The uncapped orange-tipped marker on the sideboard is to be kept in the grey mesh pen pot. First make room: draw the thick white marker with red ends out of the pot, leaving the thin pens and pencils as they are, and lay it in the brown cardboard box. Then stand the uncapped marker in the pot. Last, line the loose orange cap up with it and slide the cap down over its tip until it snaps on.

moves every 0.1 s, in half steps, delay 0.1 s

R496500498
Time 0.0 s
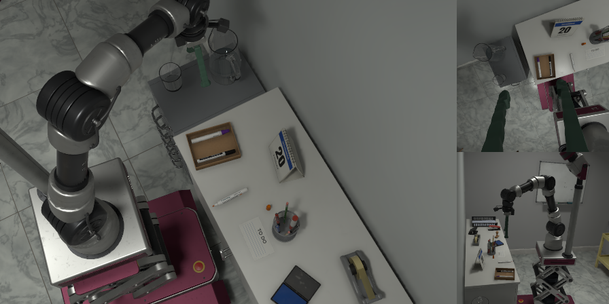C569 R463790425500600500534500406096e408706355

R496494500
R496486500e530502523
R496474500e530488523
R496462498e530476521
R496452498e530474521
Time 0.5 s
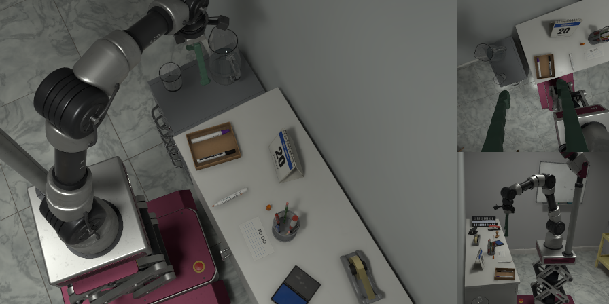C569 R463786425500600500534500406096e407703355

R498448500e530474521
R498452500e530474523
R496456500e530474523
R496458500e532474524
R496458500e532474524
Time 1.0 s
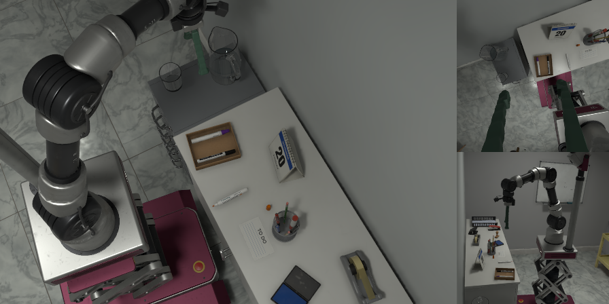C569 R463772425500600500534500406096e407689355

R498458500e532474524
R496460500e532474524
R496458498e532474524
R496456498e532474524
R496458500e532476524
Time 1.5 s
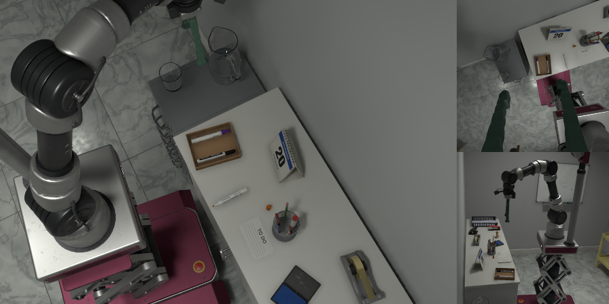C569 R463761425500600500534500406096e407680355

R496462500e534476524
R496460500e533474526
R496466498e533474526
R496476498e533482526
hold
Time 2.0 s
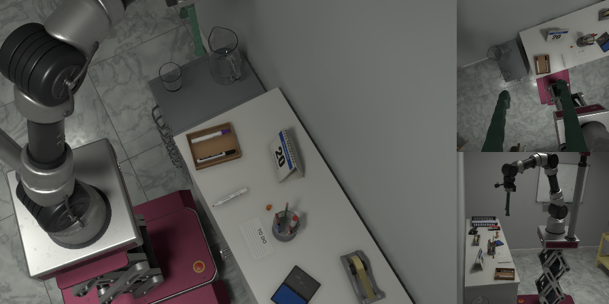C569 R463751425500600500534500406096e407668355

hold
hold
hold
hold
R510514483496490502460
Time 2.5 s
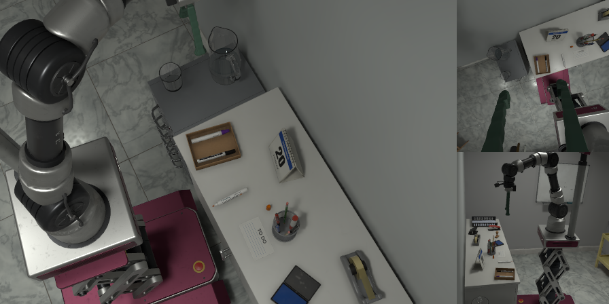C569 R463751425500600500534500406096e407666355

R522536464492480503460
R534554447489472505460
R541562436487466505460
R543564434485464506468
R543566436485466506500
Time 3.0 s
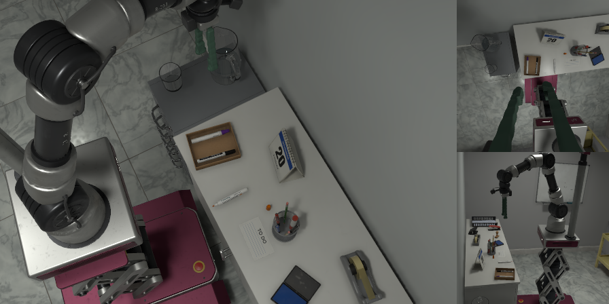C569 R472764412497600491556494417033e413668356

R543566436485466504500
R543566432485464504500
R543564434487464505500
R543564436487466505500
R543566434485466504500
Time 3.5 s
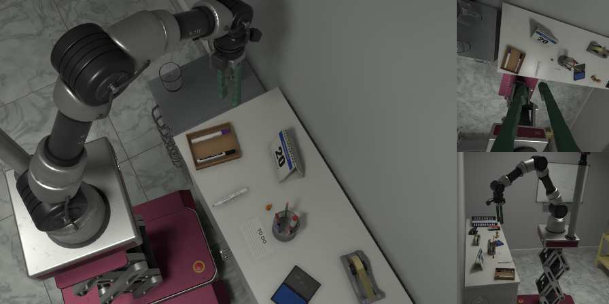C569 R485783395497597476580488441024e425674358

R543566434485466504500
R543566434485464504500
R545564436487466505500
R545564436487466505500
R545566434485466504500
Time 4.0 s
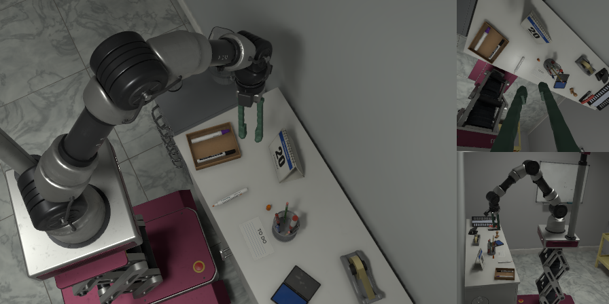C569 R498802377501593463595488472024e438682360

R543566434486466502500
R543566434488466503500
R545564436487466505500
R545564436487468505500
R545566436488468503500
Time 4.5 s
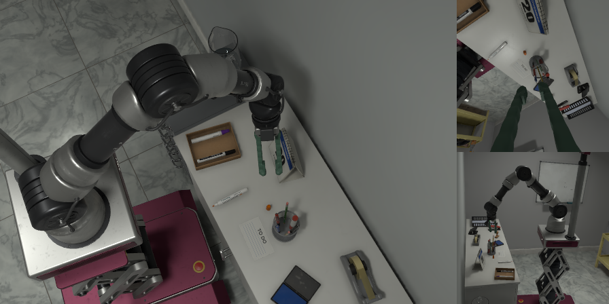C569 R512823357510587452599493508024e453696361

R545564436488466503500
R543560436488468503500
R543554440490472503500
R538542448492478501500
R529528457494484499500
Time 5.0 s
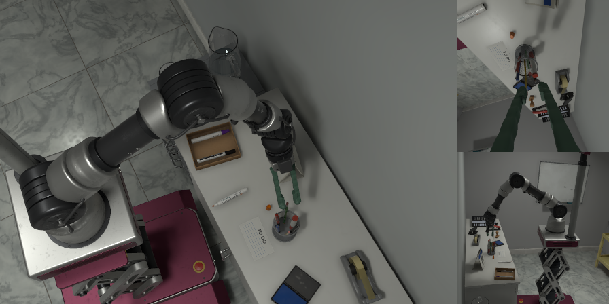C569 R523838342519583448594499533024e461707361

R515512475
hold
R496498500
hold
hold
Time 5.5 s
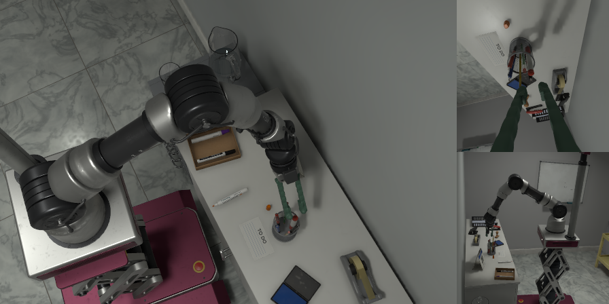C569 R527841338522582447592500538024e464710360

hold
R496496500
hold
hold
R496498498
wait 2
R498516498
R500536496
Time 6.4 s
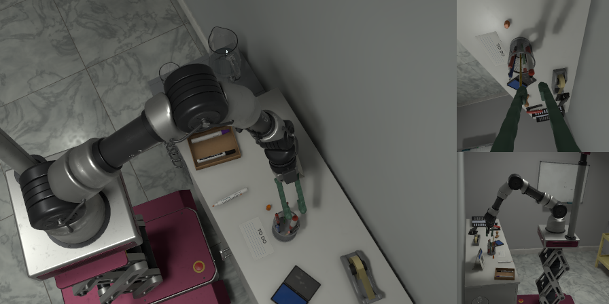C569 R526842338522582447592500538024e464711361

R500546496
R498546498
R496544498
R496540498
R496534498
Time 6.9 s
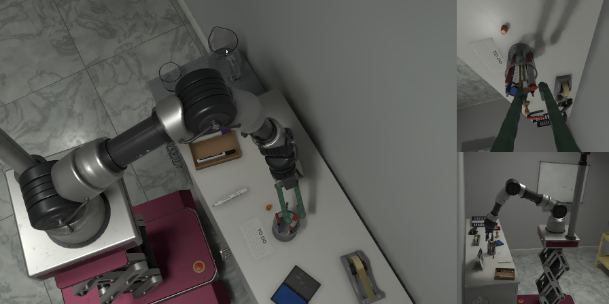C569 R527853338522582447593500538024e468720364

R498526500e525552491
R498512500
R496502498500500500487
hold
hold
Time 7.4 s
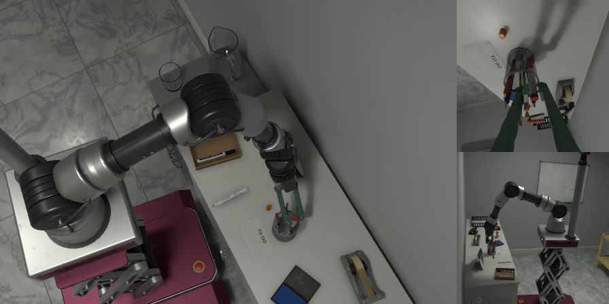C569 R527858337522582447593500538016e470725364

hold
R496494498
R496478498500498500496
R494458499
R492436499
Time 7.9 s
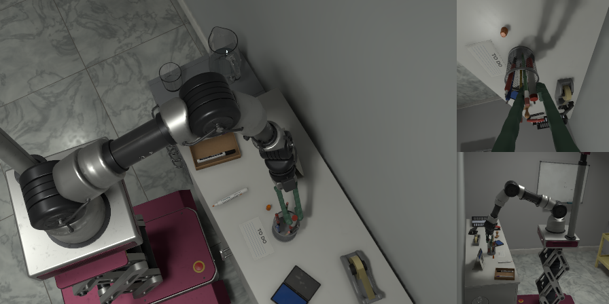C569 R527855337522582447592500539015e469723363

R490424497
R494408497
R496398498
R496394498
R494394501500502498500
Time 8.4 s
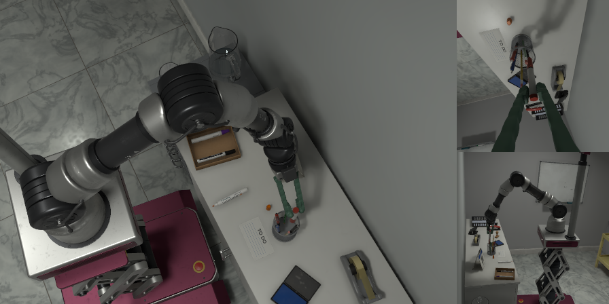C569 R525832337522582448592500539015e461705358

R478404518504508496500
R460414534511516495500
R443434548517524492500
R434456557521530490500
R433490561525534489500
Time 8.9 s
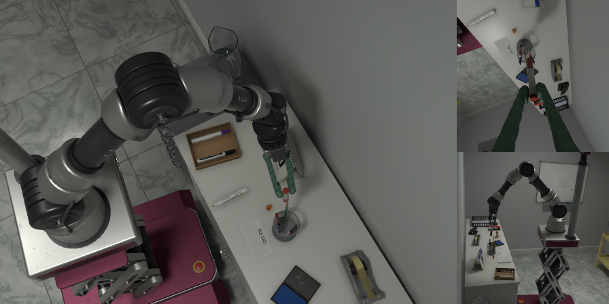C569 R516809346520586454596491525015e447687352

R437520560530536487500
R442540552530536487500
R444550550532538487500
R444554550532538487500
R445552548530536485500
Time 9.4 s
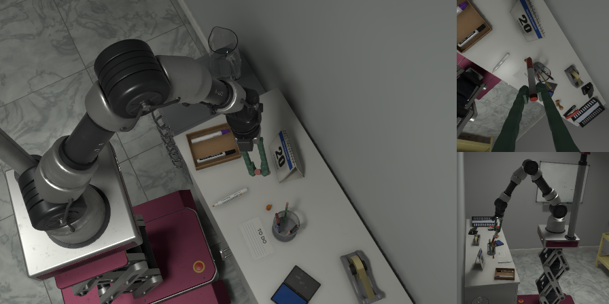C569 R500818362519594472596477486015e439682356

R445552548530536485500
R444552550530538485500
R446554551530538487500
R444556550530536487500
R445554548530536485500
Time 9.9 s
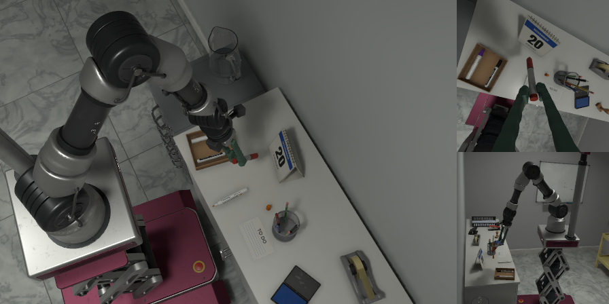C569 R486832376525597492581475447015e434685372

R445552548530538485500
R444550550530536485500
R444552550530536485500
R444552550530538485500
R444552550530536487500
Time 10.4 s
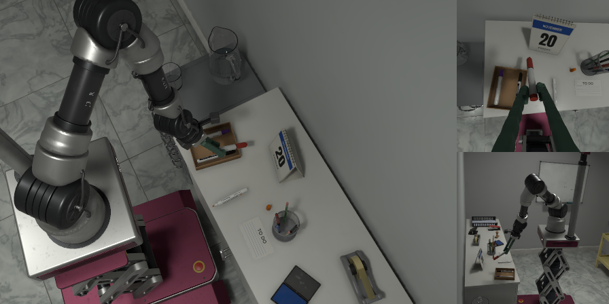C569 R472847389539592508553485417015e420702401

R447552549526532487500
R447550545523526490500
R451544541517520494500
R460536534511512495500
R476520520506506497500
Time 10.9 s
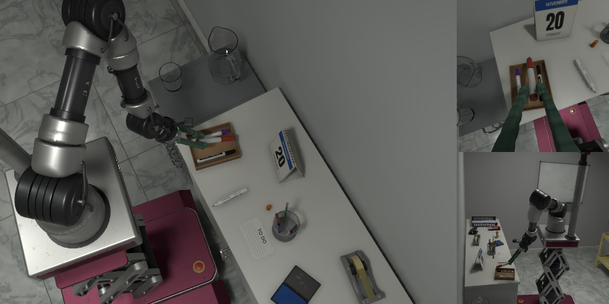C569 R459860402550585514529499404015e407721418

hold
hold
hold
R498518498
R500538498
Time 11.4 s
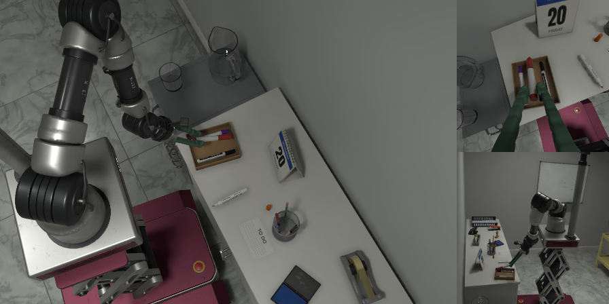C569 R457862403551585515528501404015e403725421

R500544498
R496542500
R490538499e523544507
R488536497e515544508
R488532497
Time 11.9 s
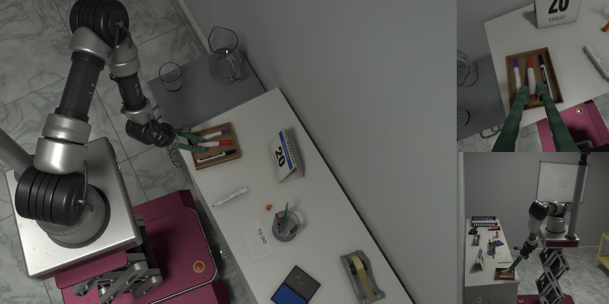C569 R457874403551585515528500404015e405737424

R490530497
R492528497500500502500
R494526499
R496516500
R496504498500500500510
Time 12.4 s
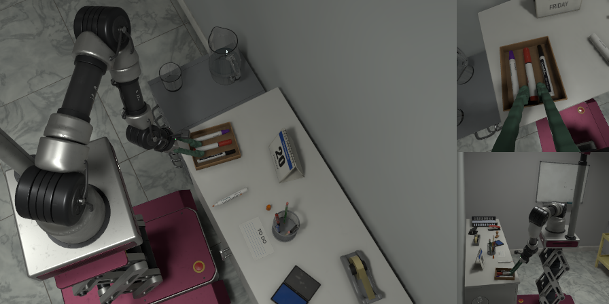C569 R456882403551585515528500404015e404746426

R496498500500500500505
hold
hold
hold
hold
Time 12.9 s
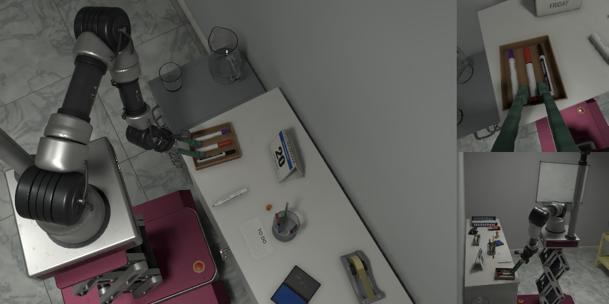C569 R456882403551585515528500404020e404747426

hold
R498478500
R498454498
R505436487500498496500
R515432471503496492500
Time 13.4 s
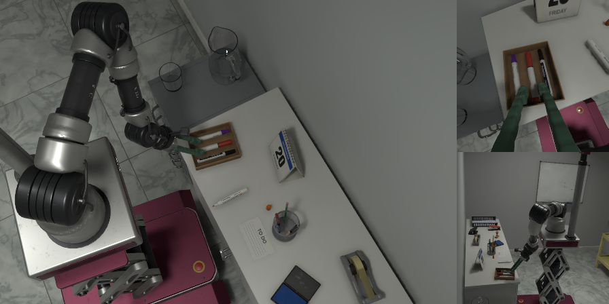C569 R456875402551584515528500404020e404742425

R532454447506494485500e543510491
R546482427509492477509
R553498417511490473500
R553502417513490473500
R547506417511492473500e573636474
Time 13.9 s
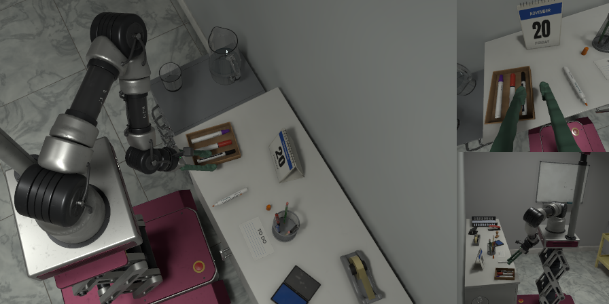C569 R468867385564573525535501407029e413750424

R539510418511492473500e562642464
R524520426511490475500
R513528431509492477500
R506530440508494481500
R501526452508494485500
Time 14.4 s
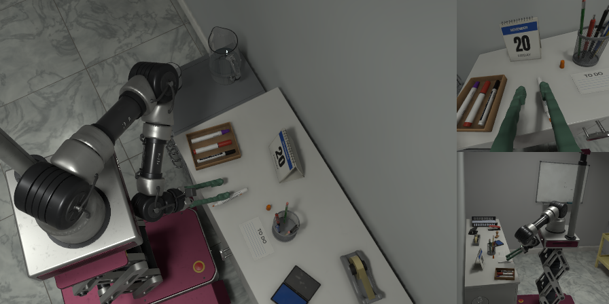C569 R476872365576555536543500410029e428789414

R499514474
R497504492
hold
hold
R487514495
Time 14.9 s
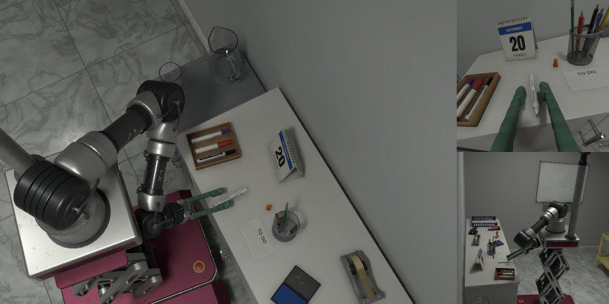C569 R476875360577550539545500411029e431802407

R477530491
R477534491
R483528494
R490516495
R494504497500500500480
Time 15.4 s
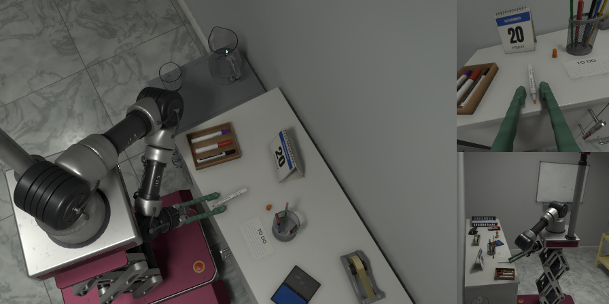C569 R472882359577550539545500411029e430807404

hold
hold
hold
R500496500500498500500
R510476503496496502495e496474518
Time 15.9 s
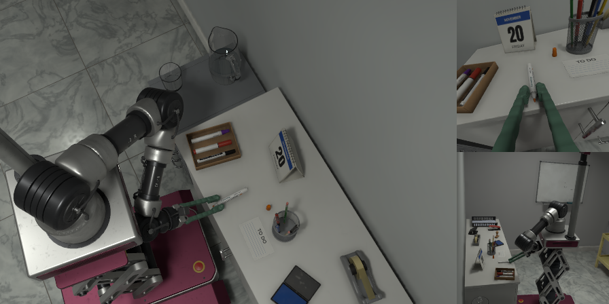C569 R472882359577550539545500411014e430808404

R519454506490492503500
R533444508479484504500
R542444504469476507500
R546442503463472508500e488438535
R544438503463472508500e505424529
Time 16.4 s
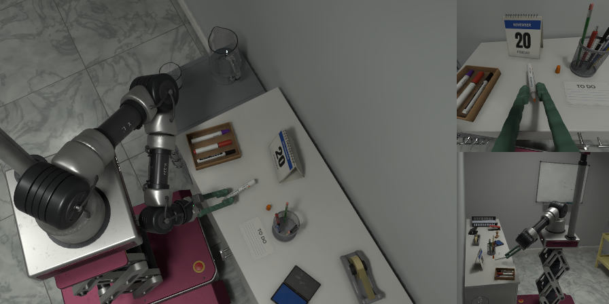C569 R480870360568562540559487420014e427799410

R540434498463472508500e505428525
R537430492463472510500e496446520
R532424487463472510500e492462515
R528420483463472508500e497468510
R526420479463472508500e501474506
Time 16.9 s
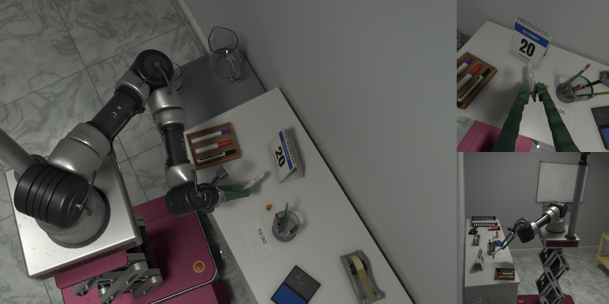C569 R492849359550582529581468451014e426782417

R526418479463472508500e506474503
R524422478463470510500e510484499
R525428477463472510500e515490494
R527432475463472510500e515494496
R525438477463472510500
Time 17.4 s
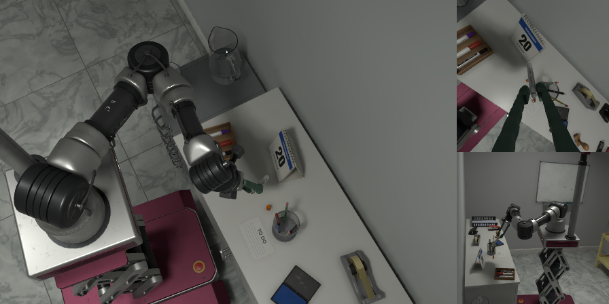C569 R499830354537592511592465484014e427777417

R524446478463472510500e512480497
R527452477461470508500e513480495
R527456477461470508500
R527462477463472508500
R531468477463472510500
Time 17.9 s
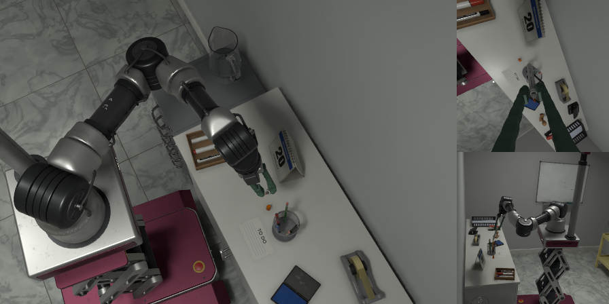C569 R507816348528595486594475521014e429772417

R537478474463472510500
R551500473465472508500
R561522474469474507500e533528475
R561532476475480505500e535524474
R550532483482486502500e533518475
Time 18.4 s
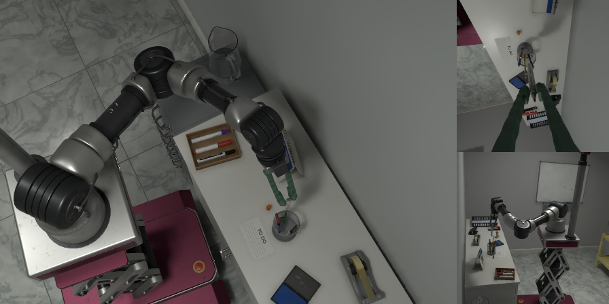C569 R521816341525589462587496549014e433778414

R525520489490492499500e524510482
R506504497
hold
R496498500500500500500
R496502500
